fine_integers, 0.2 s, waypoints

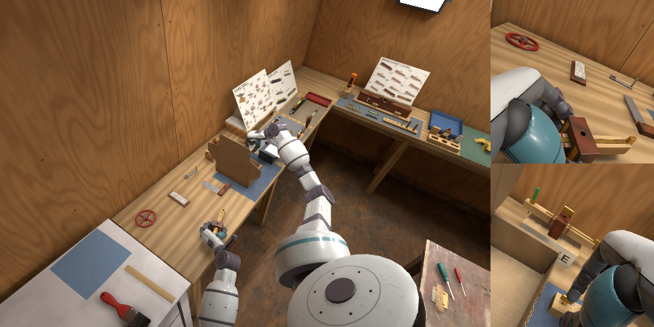R 160 -1034 118, 8 -3 -100, 80 -59 8, 6, tips 21 39 153, 24 77 155, 9 55 93. L 356 -529 32, -26 -79 -55, -95 30 0, 50, tips 22 -22 153, 29 -92 154, 6 -92 154. Base. Camera 370 128 1191, -11 -69 -72, -99 5 11
15951,-103356,11830,27464,13950,883,631,2138,3923,15337,2364,7723,15510,868,5465,9258,35637,-52891,3244,13282,-18142,7065,4966,2182,-2197,15328,2907,-9189,15426,597,-9217,15426,0,0,0

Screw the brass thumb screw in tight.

18395,-106484,10630,27359,13862,733,716,2140,3975,15339,2365,7736,15510,867,5406,9215,35636,-52874,3075,13289,-18123,7030,3480,2442,-5617,14514,2952,-7077,14966,634,-7842,15033,10,36,0
